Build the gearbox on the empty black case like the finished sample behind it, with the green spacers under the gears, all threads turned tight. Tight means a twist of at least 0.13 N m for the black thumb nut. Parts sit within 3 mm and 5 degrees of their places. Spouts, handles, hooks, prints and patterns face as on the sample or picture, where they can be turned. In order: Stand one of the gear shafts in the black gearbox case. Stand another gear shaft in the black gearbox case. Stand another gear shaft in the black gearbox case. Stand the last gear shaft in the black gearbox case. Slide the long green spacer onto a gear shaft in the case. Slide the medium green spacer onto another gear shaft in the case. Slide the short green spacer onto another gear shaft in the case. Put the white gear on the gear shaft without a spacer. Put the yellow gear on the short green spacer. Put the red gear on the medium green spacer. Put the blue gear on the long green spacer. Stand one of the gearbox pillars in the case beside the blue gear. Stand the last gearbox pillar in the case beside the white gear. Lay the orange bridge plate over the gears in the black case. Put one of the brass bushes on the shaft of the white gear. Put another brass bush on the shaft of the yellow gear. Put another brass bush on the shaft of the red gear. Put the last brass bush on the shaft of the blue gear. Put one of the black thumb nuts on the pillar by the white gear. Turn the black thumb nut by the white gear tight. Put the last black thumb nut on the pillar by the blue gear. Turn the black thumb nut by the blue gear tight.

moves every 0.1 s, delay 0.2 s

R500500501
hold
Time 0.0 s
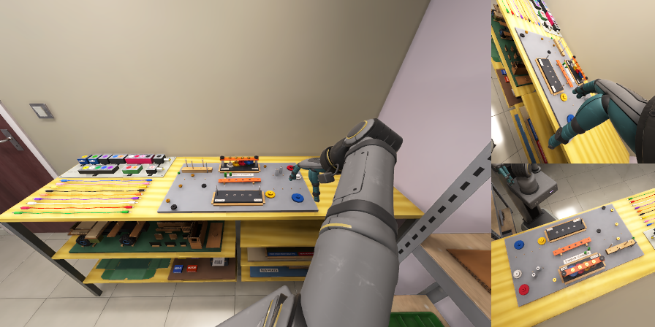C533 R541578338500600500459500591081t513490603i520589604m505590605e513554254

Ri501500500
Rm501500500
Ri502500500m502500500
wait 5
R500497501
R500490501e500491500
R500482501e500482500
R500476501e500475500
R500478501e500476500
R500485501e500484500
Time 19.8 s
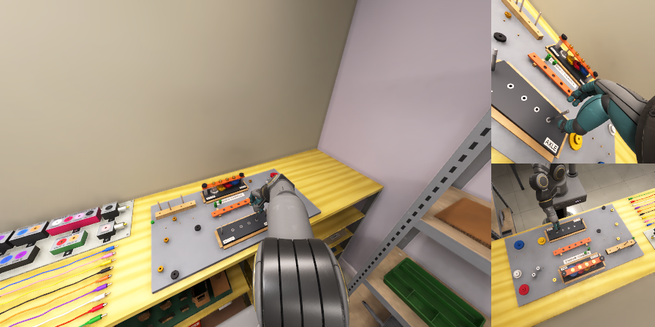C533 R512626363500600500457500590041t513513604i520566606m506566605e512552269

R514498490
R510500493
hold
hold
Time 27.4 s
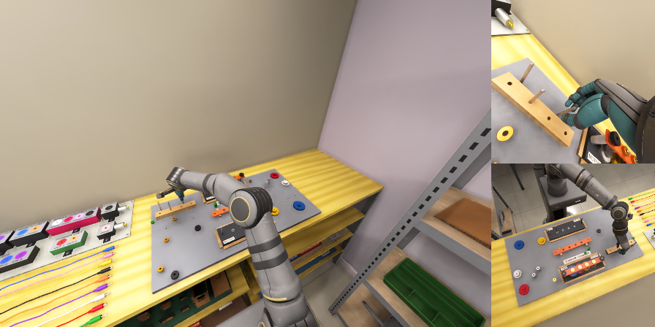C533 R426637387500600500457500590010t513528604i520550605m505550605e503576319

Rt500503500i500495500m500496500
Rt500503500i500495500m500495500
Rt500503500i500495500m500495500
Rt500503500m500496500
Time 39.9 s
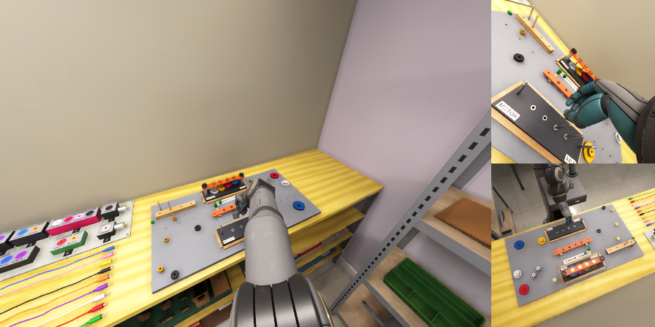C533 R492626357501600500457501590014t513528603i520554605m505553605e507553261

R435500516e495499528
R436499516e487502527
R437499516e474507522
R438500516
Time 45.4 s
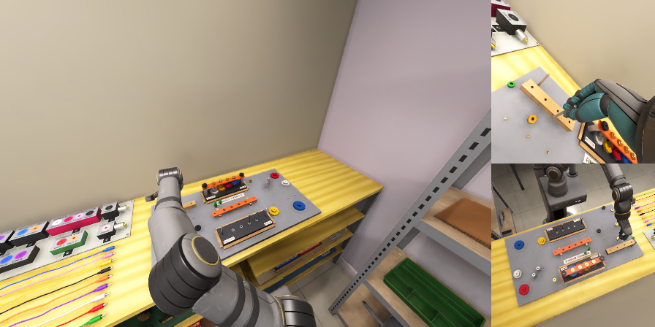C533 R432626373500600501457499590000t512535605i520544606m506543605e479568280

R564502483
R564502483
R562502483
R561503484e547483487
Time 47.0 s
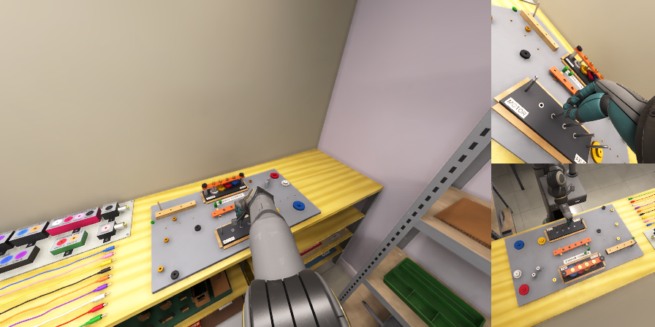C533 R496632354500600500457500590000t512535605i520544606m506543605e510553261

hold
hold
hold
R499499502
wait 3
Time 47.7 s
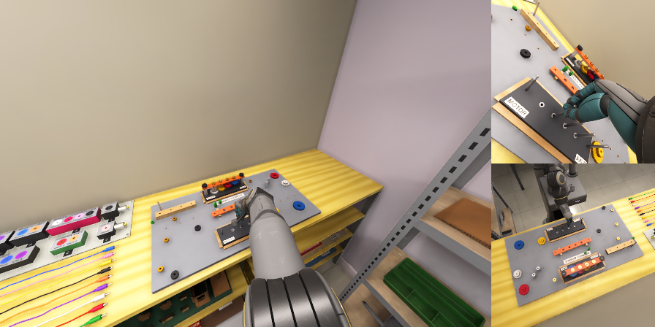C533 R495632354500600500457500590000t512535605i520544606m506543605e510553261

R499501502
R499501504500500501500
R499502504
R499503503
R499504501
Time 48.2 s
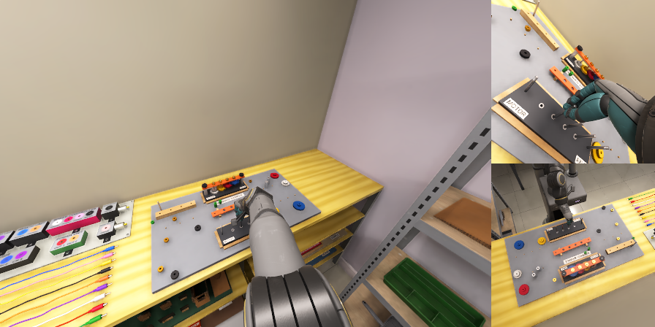C533 R495632355500600500457500590000t512535605i520544606m506543605e511553262

R499504501
R499503502
R498502502
R498502500
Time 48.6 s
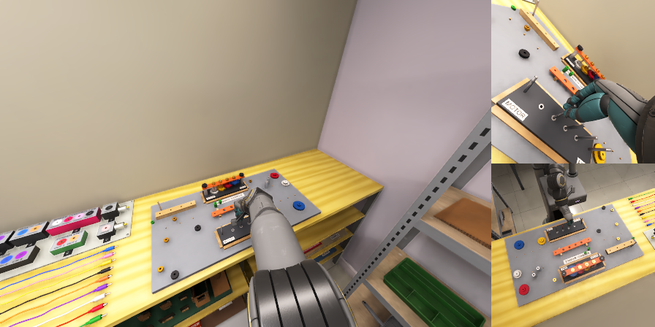C533 R495633355500600500457500590000t512535605i520544606m506543605e511552263

R498501496
R501501494
R504501495
R506501498
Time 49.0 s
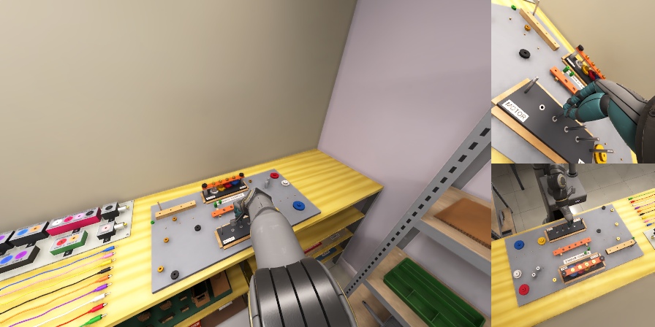C533 R494634355500600500457500590000t512536605i520544605m506543605e511553262

R507501502
R506501505
R504501507
R500501508i500498500
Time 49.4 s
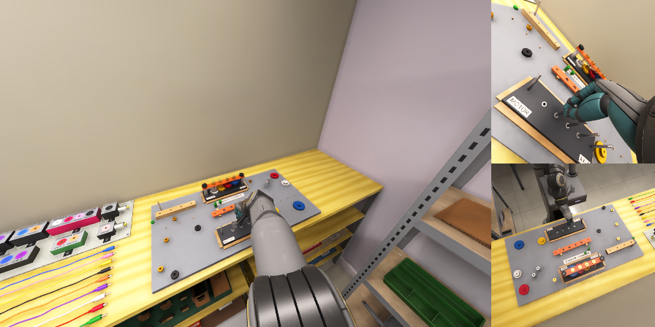C533 R496634354500600500457500590000t512536605i520543605m506543605e511552262

R496501507
R494502504
R494501500
R497501498
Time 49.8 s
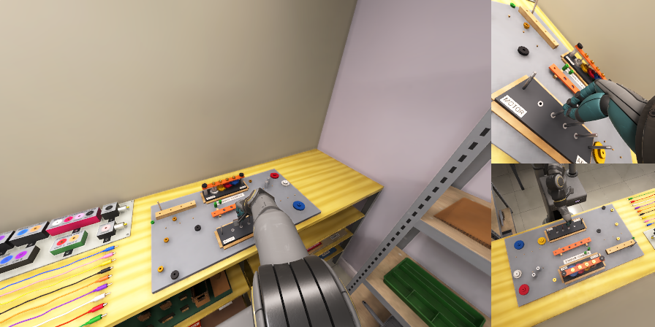C533 R496634356500600500457500590000t512536605i520543606m506543605e512552264

R501501496
hold
hold
hold
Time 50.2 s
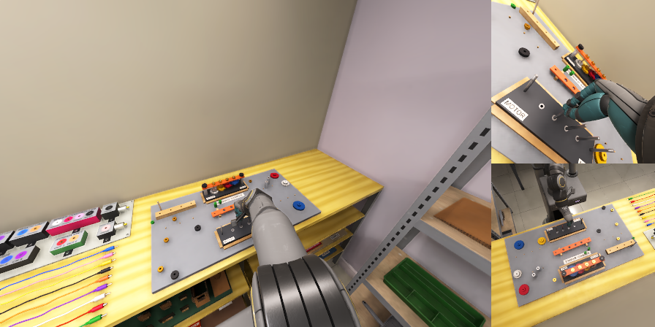C533 R495634355500600500457500590000t512536604i520543606m506543605e512552263

Rt501502499i499498499m500499500
hold
Rt502499500m500501500
hold
hold
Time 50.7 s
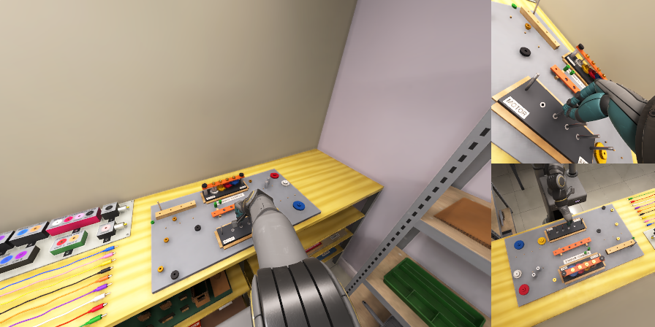C533 R495635355500600500457500590000t513536604i520542605m506542605e512552263

hold
Rt501499500i500499500
hold
Ri500499500
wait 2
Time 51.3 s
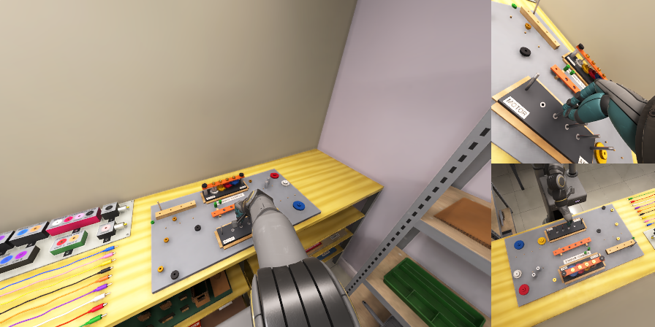C533 R495635355500600500457500590000t514534605i521543606m505543604e512552263

hold
hold
Ri500499500
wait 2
R501500500t498491500m503513502
Rm503512501
Rm504511500
Rm503510500
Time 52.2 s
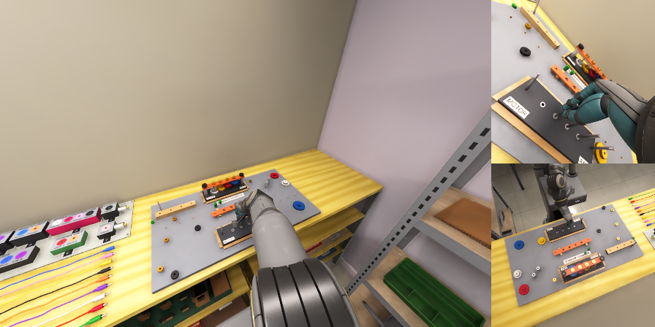C533 R495635355500600500457500590006t512528605i521542605m507551606e512552263

R500500501t500498500m500503501
Ri500501500m498499501
Rm498495501
R500499501t501501500i500507501m497496499
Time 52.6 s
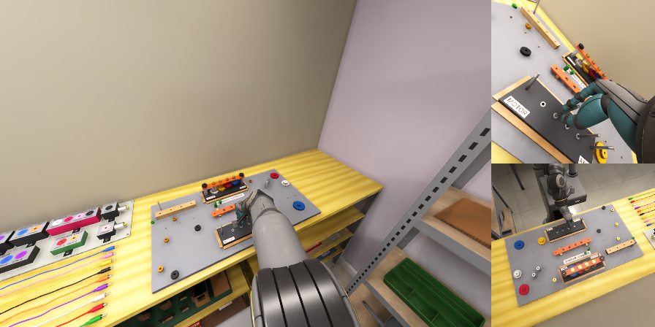C533 R495635355500600500457500590012t512525605i520541605m509557606e512552263

R500492501t501496500i500518501m498503499
R500484501t501490500i501522501m498510499
R501477500t500488500i500521499m499513500
R501475500i500514499
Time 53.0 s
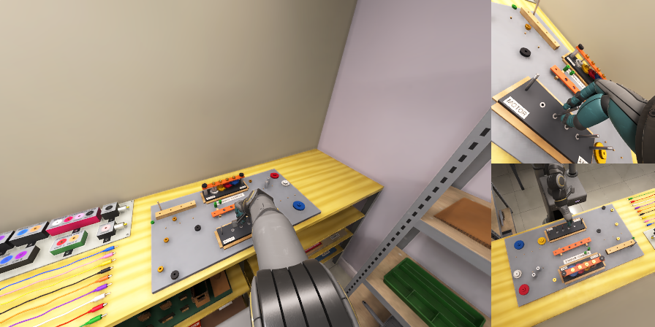C533 R495631355500600500457500590027t513519605i520556606m506560605e511553262

R504479498e490504488
R507486496m500501500
R511493493
R513498492
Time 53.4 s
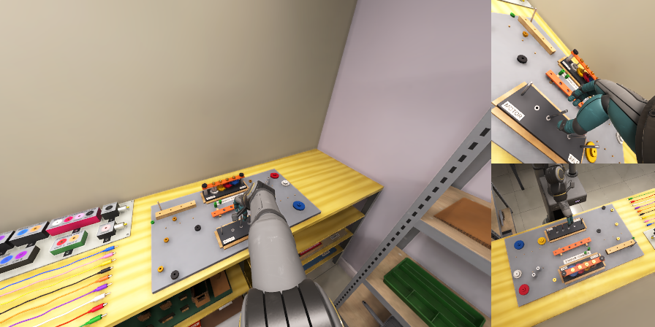C533 R497625354500600500457500590042t512513605i520566605m505567605e508554257

R510500494
hold
R502500500
hold
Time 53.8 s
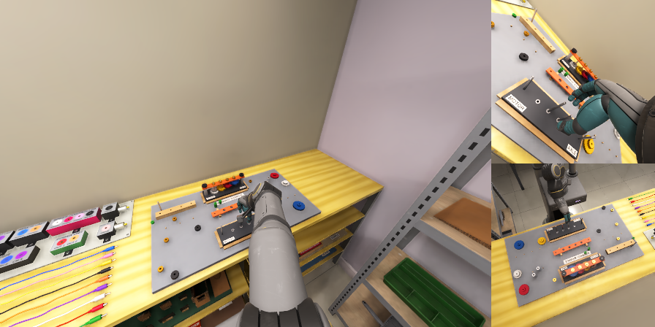C533 R500625352499600500457500590042t512512605i520567605m505567605e508555255

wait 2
R501503499
R501506497
R501509496
R501510497
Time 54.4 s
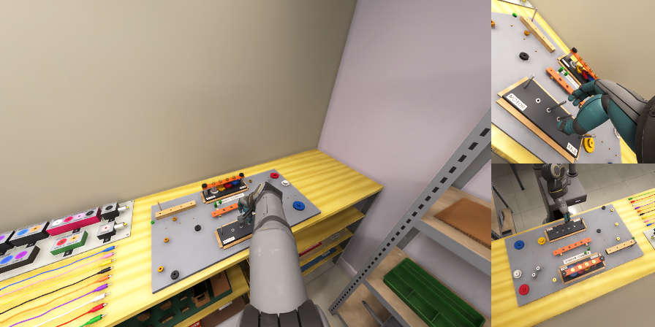C533 R500625351500600500457500590042t512512605i520567605m505567605e508555255

R500512498
R499514498
R499518498
R500519498499500499500
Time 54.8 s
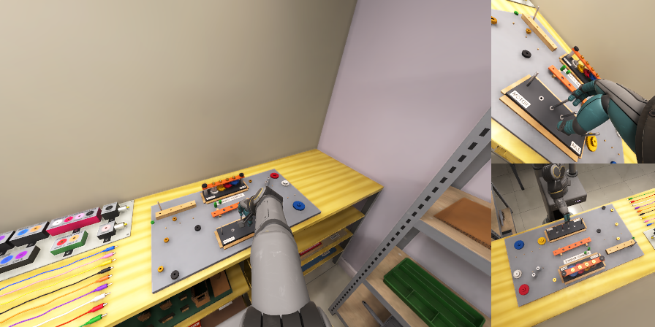C533 R500629350499600501457499590042t512512605i520567605m505567605e508555255

R500517499
hold
hold
hold
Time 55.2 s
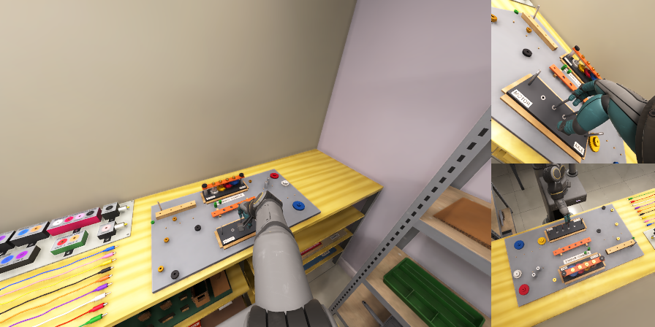C533 R499630351498600503458497591042t512512605i520567604m505567605e509554255

hold
R501505500t500504500i500498501m500497500
R500497501t500509500i500492501m500491500
R497490502t500511500i500488501m500489500
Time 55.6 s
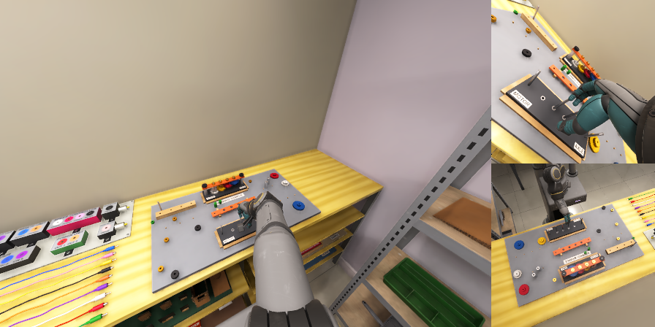C533 R499630350498600503458496591041t512513605i520567604m505566605e509554255

R493486502t500505500m500495500
R484488503t500504500i500495500m500495500
R474494506t500503499m500497499
R460498511t501513496i499495498m500492497e495498511
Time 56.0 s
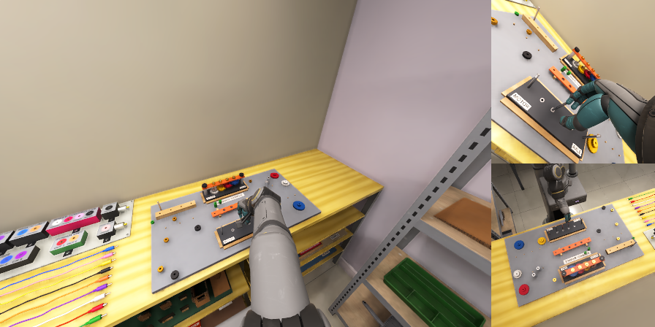C533 R497626350500600500457500590023t512521605i520556605m505557606e508555254

R449500515t500501500i500498500m500499500e494497518
R440500518t501507498i499495499m500496499e493497524
R436501518t500495502i500502501m500503502e493497529
R434500519m500502501e490498532
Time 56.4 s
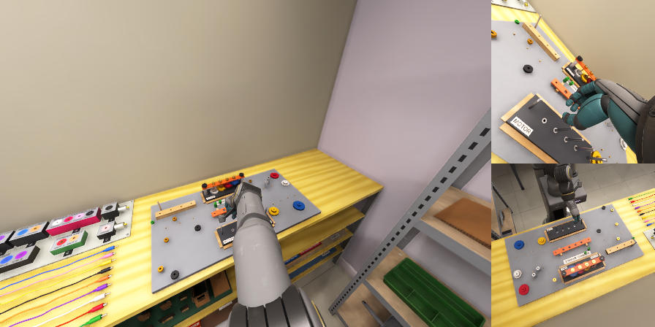C533 R482626355501600500457501591013t513528603i520553605m505552604e506554259

R434499519e481502531
R434499520e468509526
R434500520
R434502519
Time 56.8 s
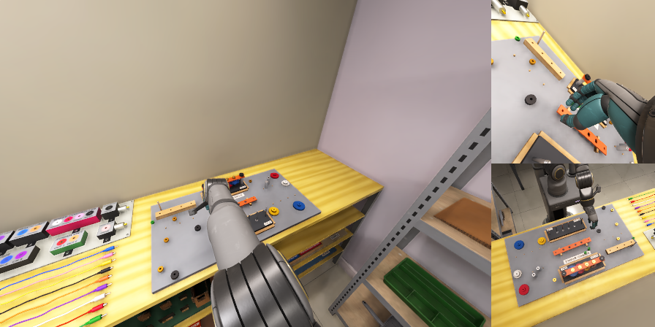C533 R459626361501600500458500591018t513524605i520555605m505554605e499555269

R434503519
R434503519
R434502519
R434502519
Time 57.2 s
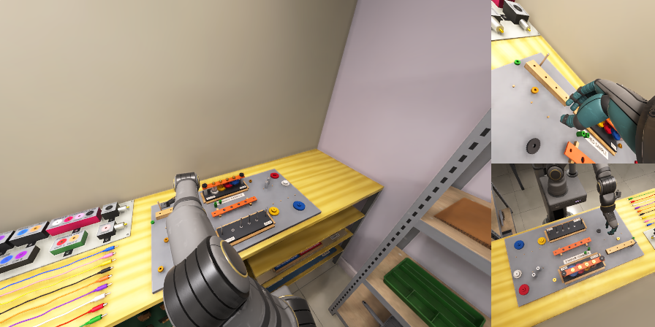C533 R434626369500600500458500591018t513524605i520555605m505554605e483564276

R436502519
R442502517
R451502514
R465503510
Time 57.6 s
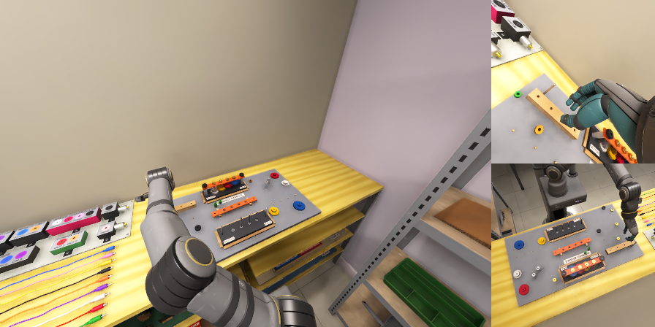C533 R414626374500600500458501591018t513524605i520555605m505554605e471579286

R477505507
R488504504
hold
R499500501
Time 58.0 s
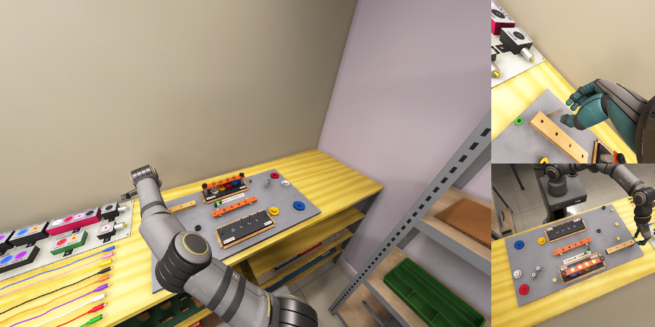C533 R404628377500600500457500591018t513524605i520555605m505554605e468588294

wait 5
R502498500
hold
hold
hold
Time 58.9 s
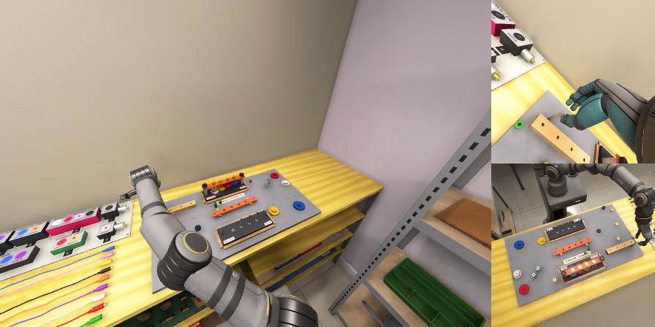C533 R404628377500600500457500590018t513524605i520555605m505554605e468588295

hold
R501506501
R500512502
R500517502
R500518501
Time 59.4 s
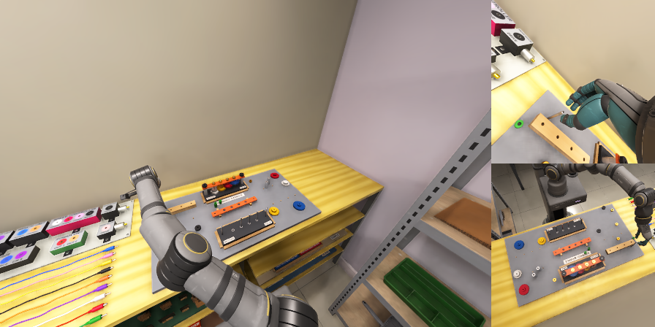C533 R404630377500600500457500590018t513524605i520555605m505554605e468588294

R501518501
R501516501
R501510501
hold
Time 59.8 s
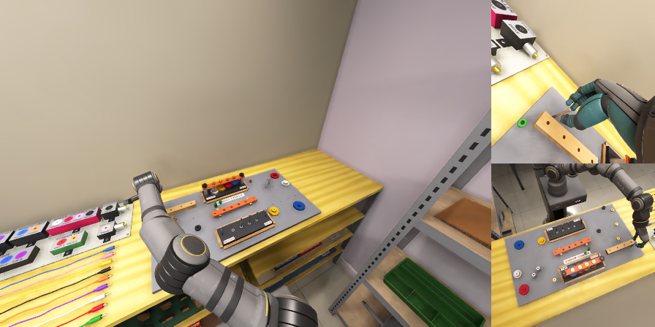C533 R404635378500600500457500590018t513524605i520555605m505554605e467590294

R501501500
hold
hold
Rt500504500i500497500m500497500
Rt500506500i500495500m500495500
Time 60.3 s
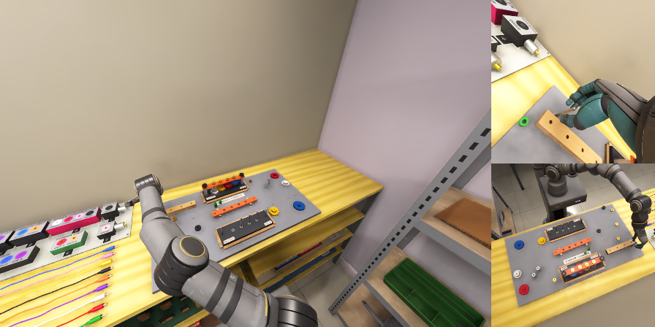C533 R404637378500600500457500590018t513524605i520555605m505554605e466590293

Ri500495500m500495500
Rt500505500i500494500m500494500
Rt500505500i500494500m500495500
Rt500505500i500494500m500494500
Rt500505500i500494500m500495500
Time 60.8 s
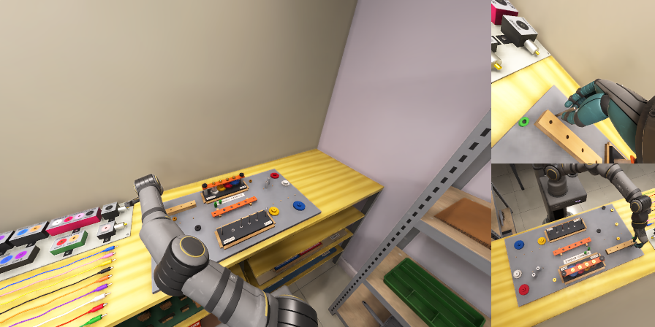C533 R404637378500600500457500590004t513531605i520548606m505547606e466590293

Rt500503499i500498499m500498499
R501498500t500502499
R501490501
R501481501
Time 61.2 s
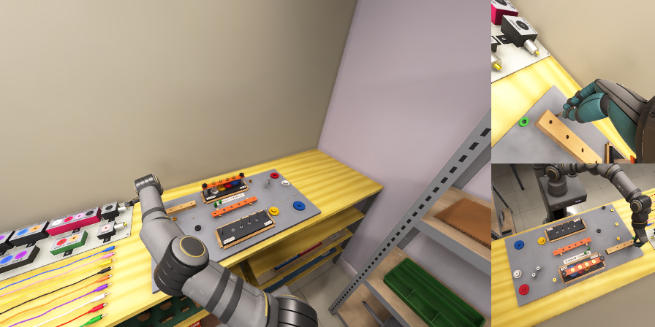C533 R404637378500600500457500590000t513534605i520544605m505544605e466590293

R502474501i500499500
R503473500
R508479498i500498500
R515486496
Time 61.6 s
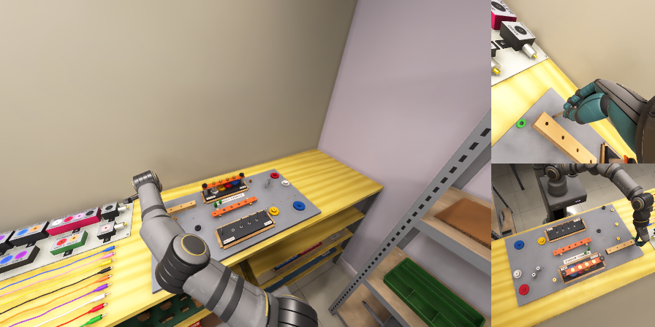C533 R404631378500600500457500590000t513534604i520545605m505544605e467589295

R528493492
R541497488
R553499484e522458464
R560499482e530456466
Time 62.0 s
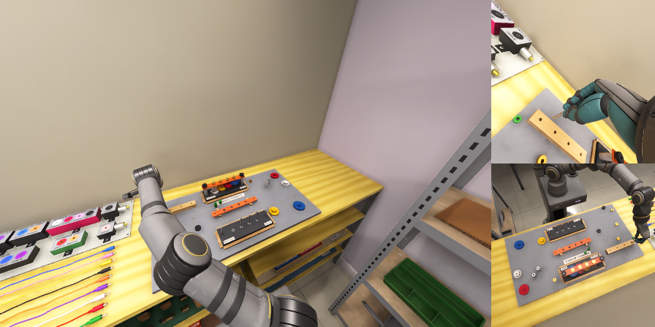C533 R410626376500600500457500590000t513534604i520544606m505544605e470581287

R564500480
R566500480
R566501480
R566500480
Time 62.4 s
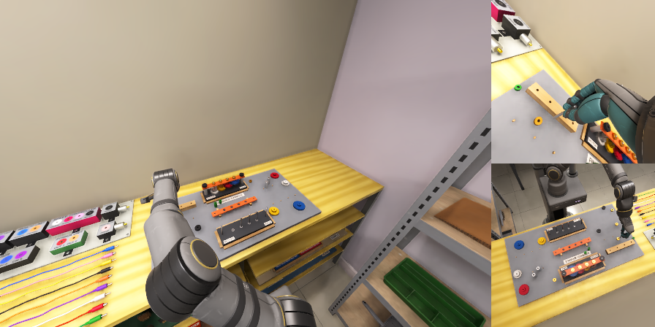C533 R430626369499600501457499590000t513534604i520544606m505544605e481566276

R566500480
R566499481
R565501481
R564502482
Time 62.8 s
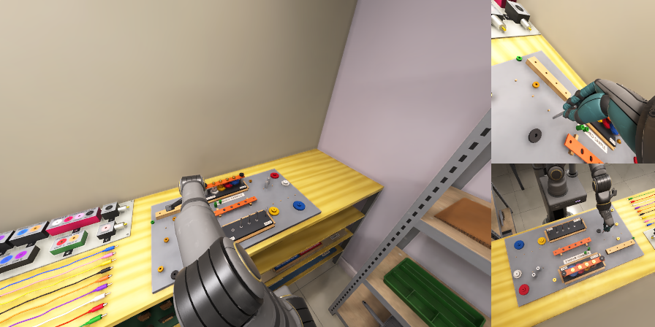C533 R455626361499600501457499590000t513534604i520544606m505544605e498555270

R562502481e519498468
R560500482e510503466
R551501485e506504472
R540505489e506503482
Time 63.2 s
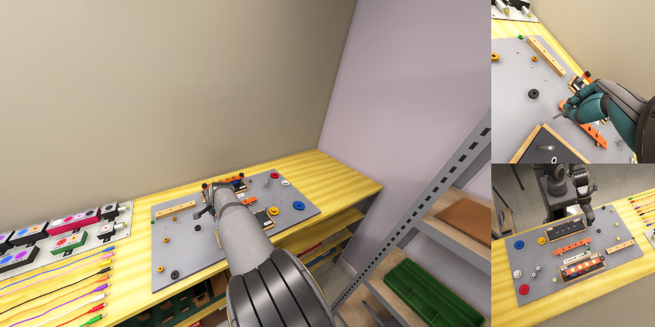C533 R473627355500600500457500590000t513534604i520544606m505544605e508553260

R526510494e505501493
R515514497e504499500
R507511499
hold
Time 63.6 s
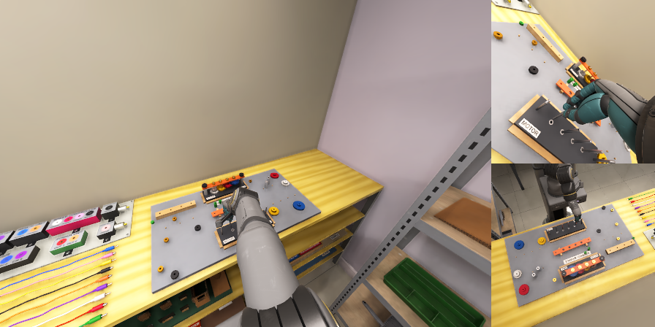C533 R486629351500600500457500590000t513534604i520544606m505544605e510554256

R501501501
hold
hold
hold
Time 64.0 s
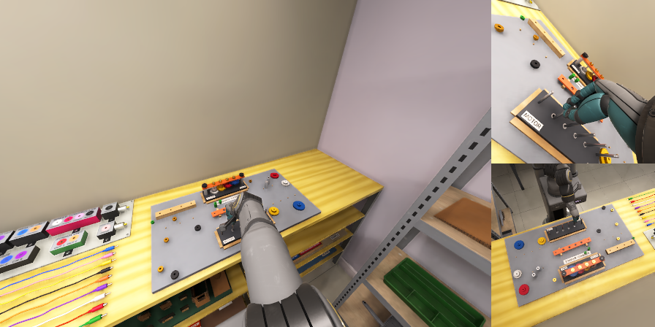C533 R487632350500600500457500590000t513534604i520544606m505544605e510554257

hold
R499500502
hold
hold
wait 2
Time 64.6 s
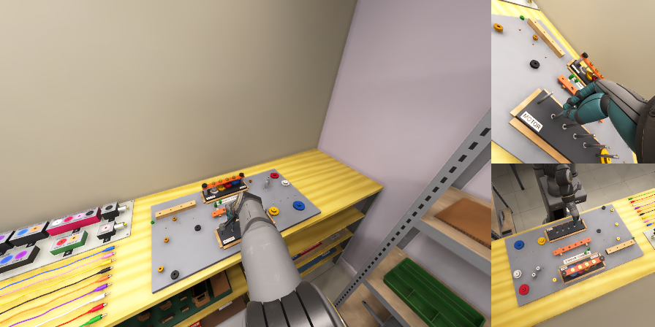C533 R487632351500600500457500590000t513534604i520544606m505544605e510554257

R499500502
R498501503
R498502503
R499503503
R500504502
R500504501
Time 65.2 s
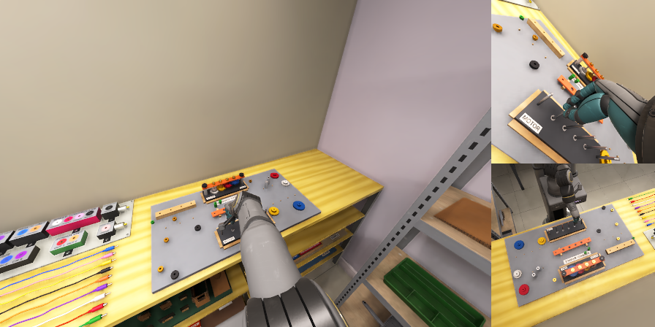C533 R486632351500600500457500590000t513534604i520544606m505544605e510553258

R499503501
R497502501m500499500
R498501499
R499501497
